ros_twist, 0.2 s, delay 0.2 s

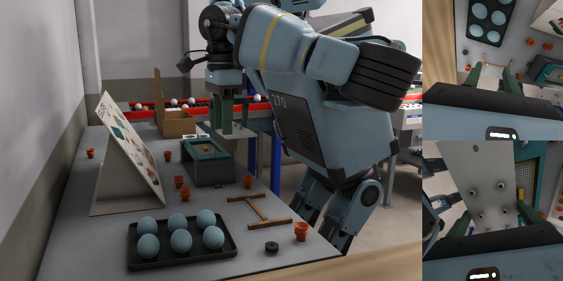R 288 -53 151, 1 0 -100, 100 2 1, 99. L 423 307 239, -1 0 -100, -1 -100 0, 46. Base. Camera 643 988 404, -26 -93 -27, -96 28 -2

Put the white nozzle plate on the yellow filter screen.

right_twist: {linear: {x: 0.146, y: -0.003, z: -0.022}, angular: {x: 0.00, y: 0.00, z: -0.08}}
right_gripper: {position: 0.089}
left_twist: {linear: {x: 0.000, y: 0.000, z: 0.000}, angular: {x: 0.00, y: 0.00, z: 0.00}}
left_gripper: {position: 0.046}
cmd_vel: {linear: {x: 0.000, y: 0.000}, angular: {z: 0.00}}
